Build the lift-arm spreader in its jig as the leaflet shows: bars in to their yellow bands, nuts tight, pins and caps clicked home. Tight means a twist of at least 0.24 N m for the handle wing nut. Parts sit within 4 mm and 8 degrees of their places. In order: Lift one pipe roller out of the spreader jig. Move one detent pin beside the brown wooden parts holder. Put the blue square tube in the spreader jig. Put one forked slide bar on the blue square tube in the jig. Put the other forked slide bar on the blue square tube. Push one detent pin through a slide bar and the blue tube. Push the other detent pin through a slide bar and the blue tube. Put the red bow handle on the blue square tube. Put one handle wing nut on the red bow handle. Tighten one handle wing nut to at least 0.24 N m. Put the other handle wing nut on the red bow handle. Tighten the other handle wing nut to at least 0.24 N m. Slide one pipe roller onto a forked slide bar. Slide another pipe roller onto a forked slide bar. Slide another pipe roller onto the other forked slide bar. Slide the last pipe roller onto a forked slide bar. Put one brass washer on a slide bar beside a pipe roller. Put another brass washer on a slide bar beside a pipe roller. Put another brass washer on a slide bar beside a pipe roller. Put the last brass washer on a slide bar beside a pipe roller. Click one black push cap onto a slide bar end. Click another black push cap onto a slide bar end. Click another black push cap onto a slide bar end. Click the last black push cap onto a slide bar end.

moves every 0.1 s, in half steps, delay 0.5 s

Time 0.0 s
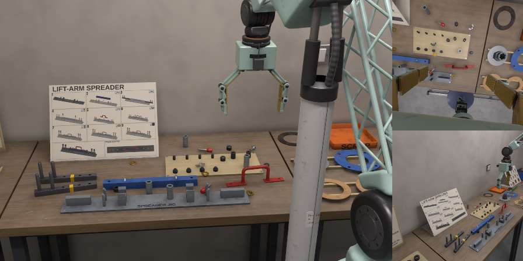C525 R544658617500600500600500507176e572505525

hold
B500504500
B500514500
B500527500
B499541500
B499551500
B500557499
B500559499
B499558499
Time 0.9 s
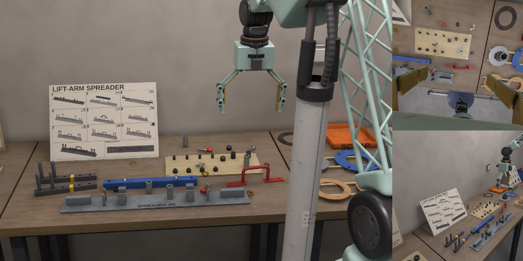C525 R541658617499600500600501507176e570505525

B499553500
B500544500
B500532500
B499519500
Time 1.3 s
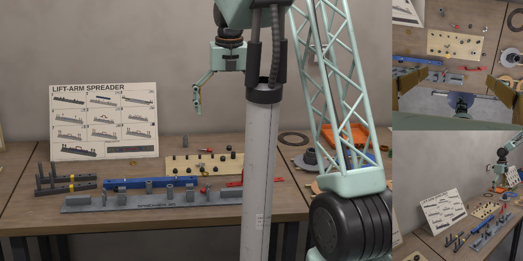C525 R520658615500600500600500507176e550505523

B500506502
B501500511
B500498526
B499500542
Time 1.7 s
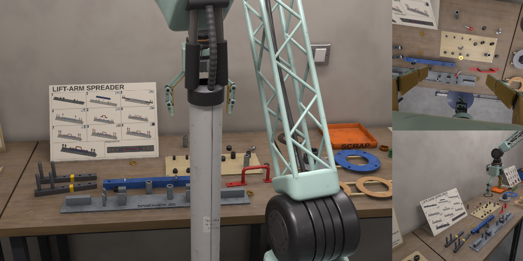C525 R498658614501600500600499507176e528505521

B500501555
B501501564
B500500571
B499500575
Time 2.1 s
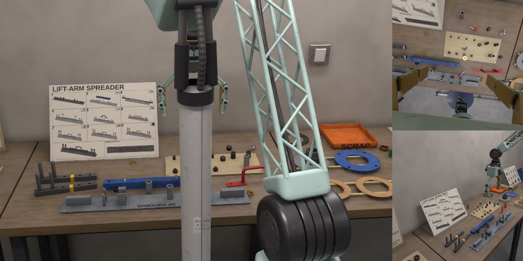C525 R493658613500600500600500509176e522505521

B500500574
B501500569
B500500561
B499500551
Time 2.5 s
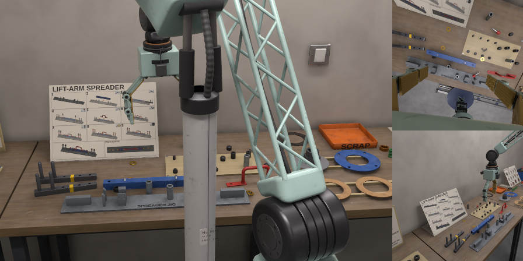C525 R463658601500600500597500525176e509505516

B500500538
B501500522
hold
hold
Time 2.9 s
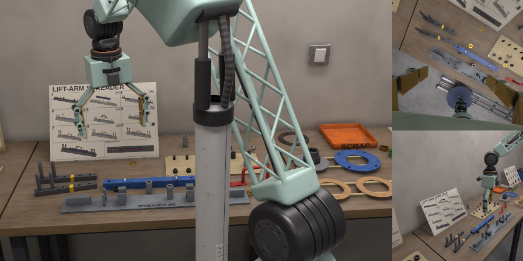C525 R429658579501600500589499545176e491505506

hold
hold
hold
R528498507500504500460
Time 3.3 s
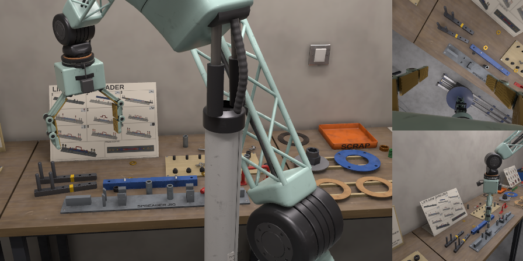C525 R415658567501600501584499554176e483505498

R559498515500506500460
R590500521500508500460
R603504526500512500460
R611506527500514500460
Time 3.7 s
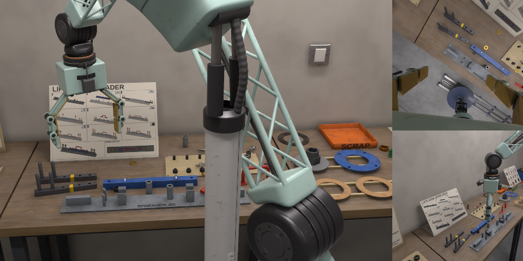C525 R416658567500600500585500553176e483505499

R615506529499512497460
R613508528499512497460
R611508527500512496460
R609508527502512496460
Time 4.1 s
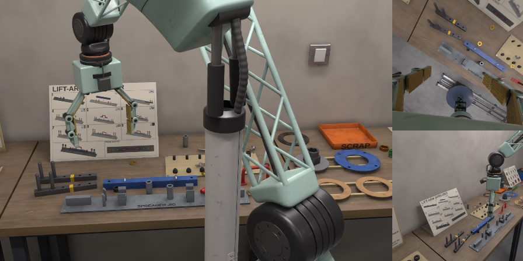C525 R429658570500600500587500549155e489502499

R600510527502512496460
R583510521500510496462
R561510516500506496500
R531506509
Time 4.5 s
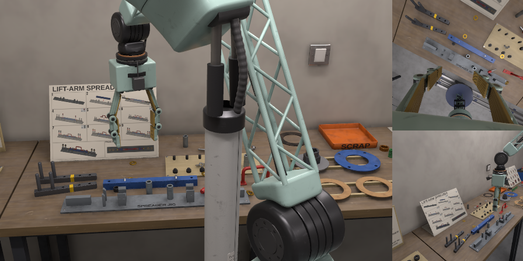C525 R453660576498600499591502541097e502499501

hold
hold
hold
hold
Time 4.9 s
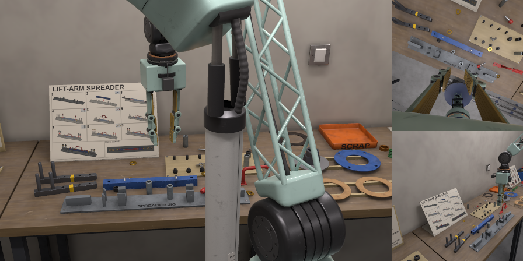C525 R473662581498600499594502534039e511497503

hold
hold
R500504500
R500514500e500512500
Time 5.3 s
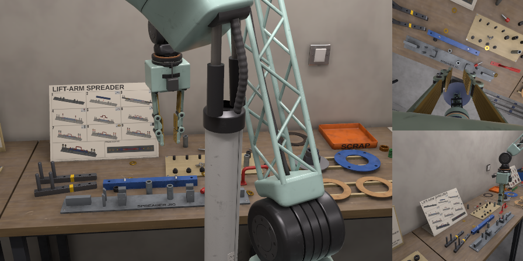C525 R475662581499600500594501533037e513497503

R500528500e501528498
R500542500e501542498
R500550500e499546502
R500554500e497546505
R500548500e499544502
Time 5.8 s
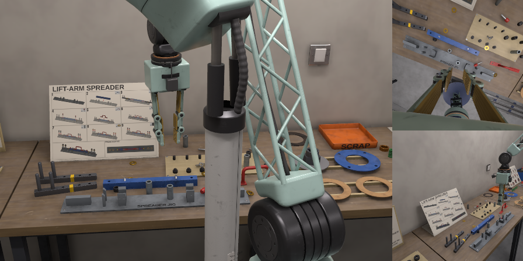C525 R475663581500600500594500533037e512497503

R500544500e500544500
R500542500e501542498
R500542500e501542498
R500542500e501542498
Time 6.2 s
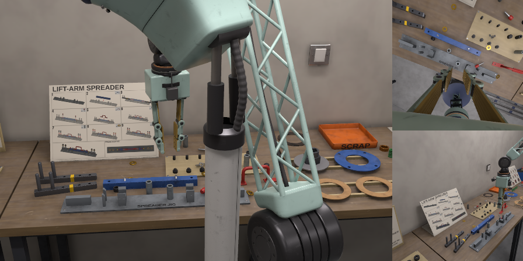C525 R475671581500600500594500533037e512505504

R500542500e501542498
R500542500e501542498
R500542500e501542498
R500536500e503540495
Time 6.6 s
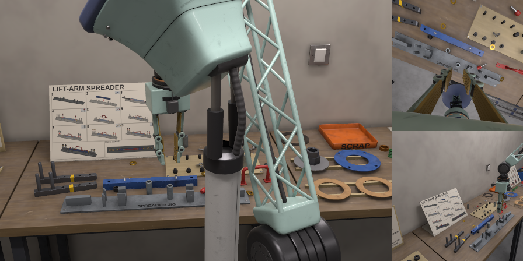C525 R475681581500600500594500533037e512515504

R500524500e504530491
hold
hold
hold
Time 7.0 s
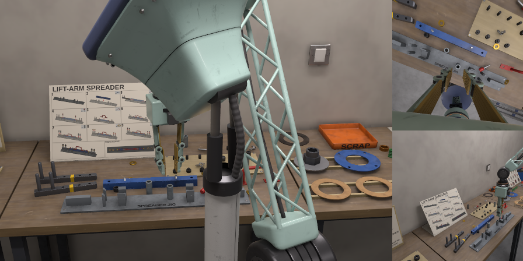C525 R475690581500600500594500533037e512524504

hold
hold
R499522506
R497544510500502500500
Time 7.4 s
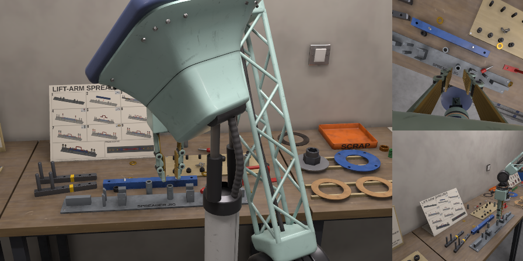C525 R475695581500600500594500533037e512530503

R497558512
R497552505
R498548504
R499540502
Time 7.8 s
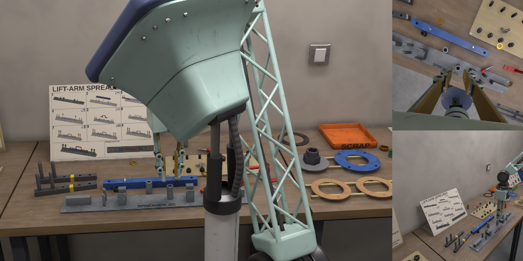C525 R475695581500600500594500533037e512530503

R500524500
hold
hold
hold
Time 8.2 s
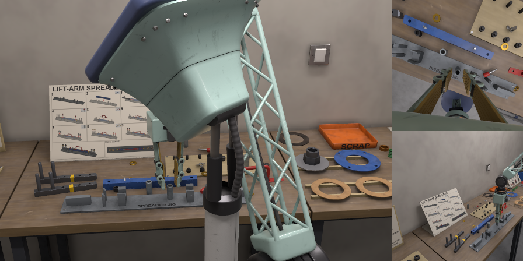C525 R474705583500600499595500532037e509534511

R500500500500500500463
hold
hold
hold
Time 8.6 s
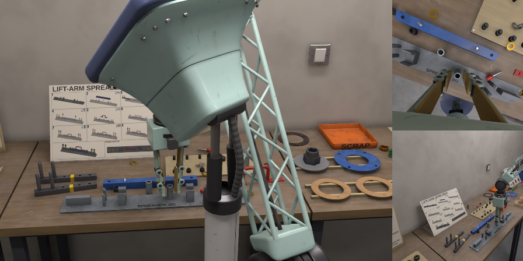C525 R474711583500600500595500532037e507537514

hold
hold
R499496502
R496470509
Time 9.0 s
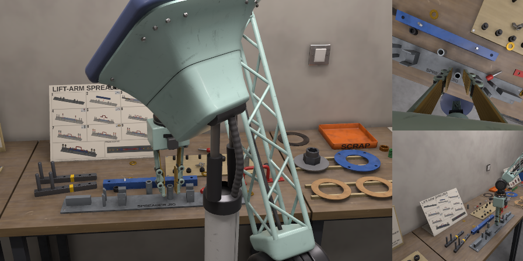C525 R474710583500600500595500532031e508536514

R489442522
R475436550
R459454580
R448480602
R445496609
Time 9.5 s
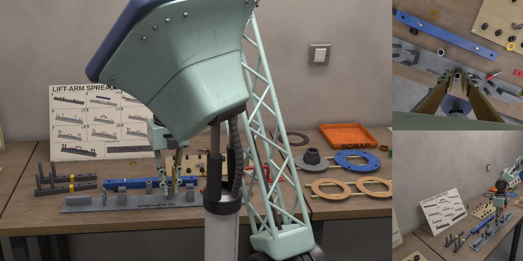C525 R474710583500600500595500532020e508536514

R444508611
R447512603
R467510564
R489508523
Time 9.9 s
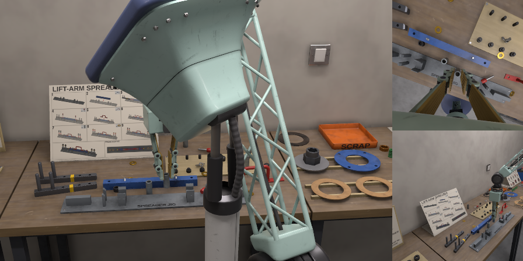C525 R470699593500600499595500532022e508536514

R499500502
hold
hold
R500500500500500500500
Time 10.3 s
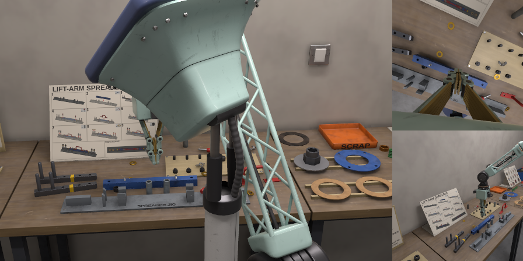C525 R459699615501600497595500532000e500548529

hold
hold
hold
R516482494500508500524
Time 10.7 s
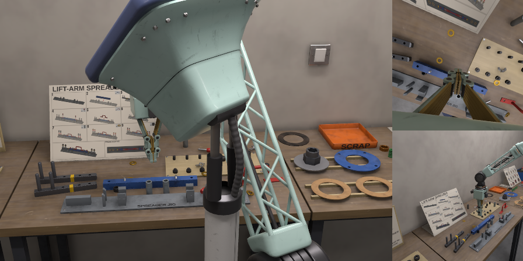C525 R457700618500600499595500532000e499550530

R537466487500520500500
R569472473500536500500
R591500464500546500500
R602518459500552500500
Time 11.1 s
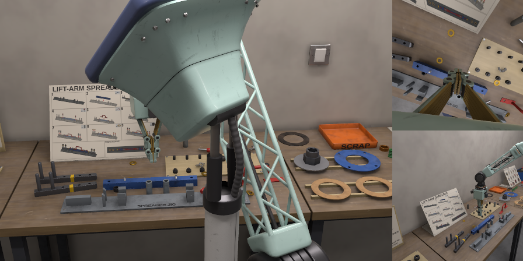C525 R457700618500600499595500532000e499550530

R604520460500554500500
R603524461498554499500
R603524461499552497500
R596526462499550497500
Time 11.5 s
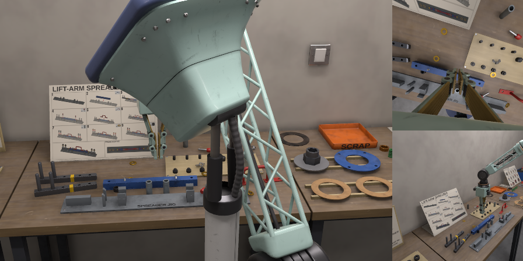C525 R465695615500600499598500519012e504545526

R588528465497546496500
R569534473497536496500
R546534483497524496500
R522520491500512496500
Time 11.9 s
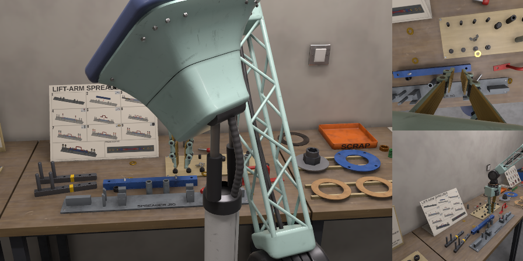C525 R486699607498600500598502480024e516539521

hold
R498500499
hold
hold
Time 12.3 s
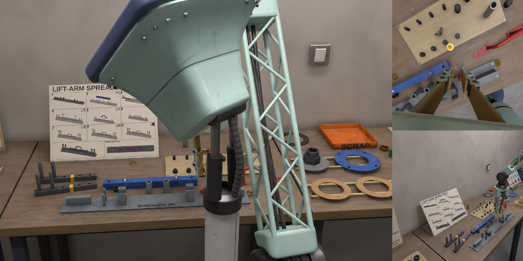C525 R505706599498600500586502449024e525536519

hold
hold
hold
hold
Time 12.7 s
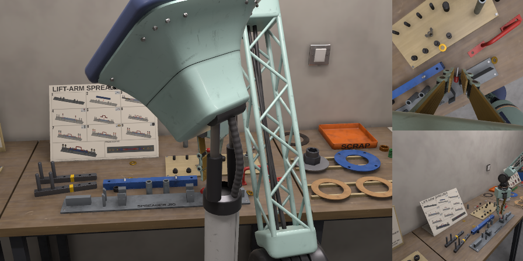C525 R507708598499600501583501444024e525536520

R498518499498500499500
R496534498
R498542499
R499530497
R501518498
hold
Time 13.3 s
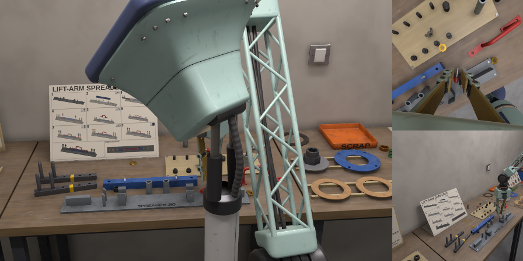C525 R507708598500600500583500444024e525537520

R500504500
hold
R500504500500500500476
hold
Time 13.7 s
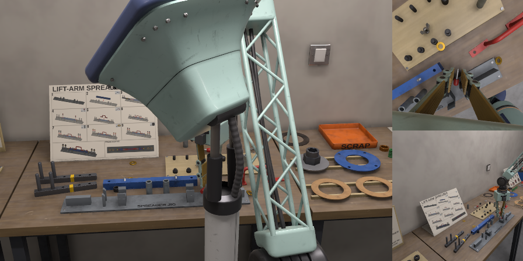C525 R507715598500600499583499444024e524540525

hold
hold
hold
hold
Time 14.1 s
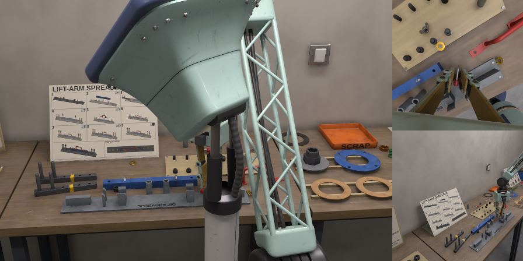C525 R507716598501600499583499444024e524540525

R497496501
R490470506
R478444514
R450438529
R421456548
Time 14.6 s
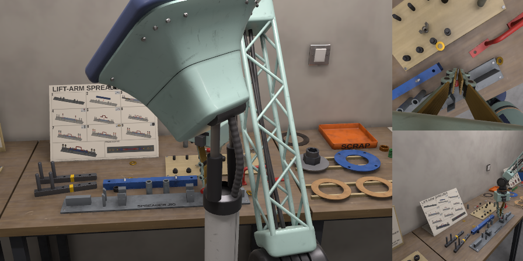C525 R507716598501600499583499444006e523540526

R401476556
R397492561
R397502561
R397506561
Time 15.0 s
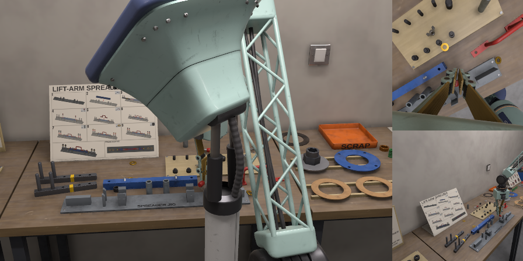C525 R504709600500600500583500444006e523538522

R395508560
R400514558
R412532553
R425550544
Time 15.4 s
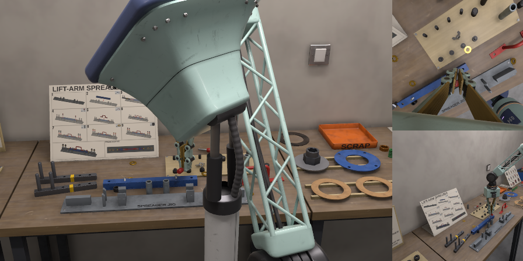C525 R484704612502600498583497444006e514543526

R450564529
R472562515
R491540505
hold
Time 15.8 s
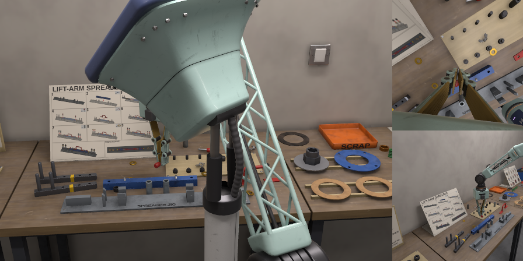C525 R463706624502600498583497444006e502553535

hold
R500502500
hold
hold
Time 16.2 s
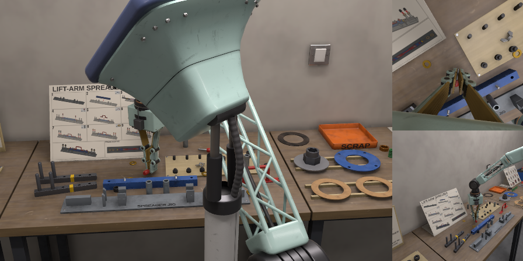C525 R454718630501600498583498444006e494563544

R499502502500500500514
hold
hold
hold
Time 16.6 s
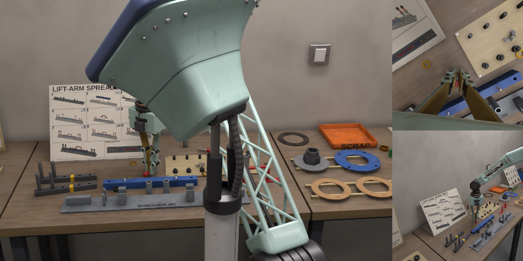C525 R455718630500600499583499444006e494563544

hold
hold
R499474497500502500518
R497444492500506500500
R490428471500528500500
